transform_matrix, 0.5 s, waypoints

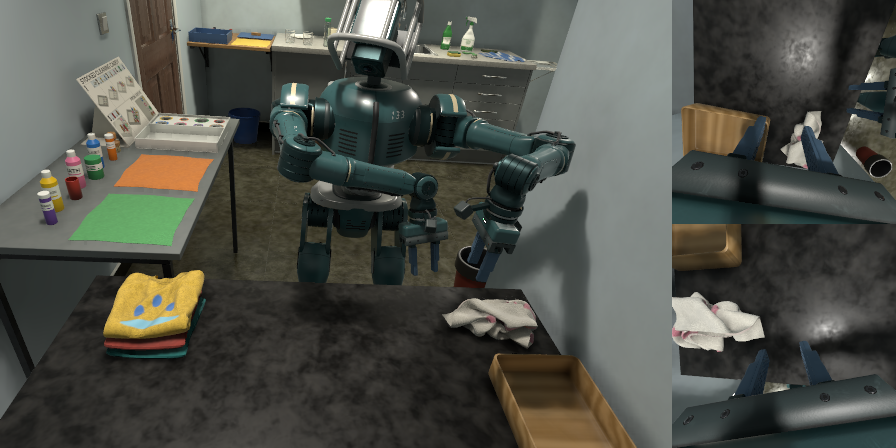R 379 136 889, 29 15 -95, 24 -97 -8, 44. L 539 191 1019, 0 -9 -100, -100 1 0, 50. Base. Camera 1253 -162 1540, -85 7 -52, 3 100 8
right matrix: 0.927 0.241 0.287 0.379 0.206 -0.967 0.148 0.136 0.313 -0.078 -0.946 0.889; gripper: 0.044
left matrix: -0.007 -1.000 0.002 0.539 -0.996 0.007 -0.090 0.191 0.090 -0.002 -0.996 1.019; gripper: 0.050
base: 0.000 0.000 0.000

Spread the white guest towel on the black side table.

right matrix: 0.917 0.259 0.303 0.376 0.217 -0.962 0.165 0.160 0.334 -0.086 -0.939 0.877
left matrix: -0.008 -1.000 0.003 0.564 -0.997 0.008 -0.075 0.182 0.075 -0.003 -0.997 1.016
